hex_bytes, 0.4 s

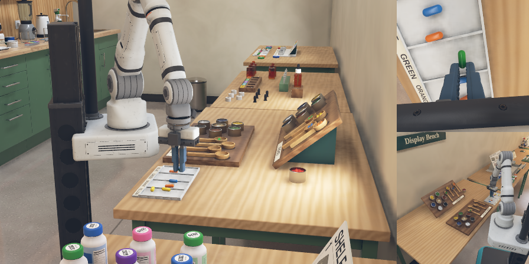R -59 498 1452, 0 100 -1, 94 0 -33, 9. Base. Camera 541, 0 26 97, 100 1 0

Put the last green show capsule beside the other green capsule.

BB183A65F8116417A8F06800800800
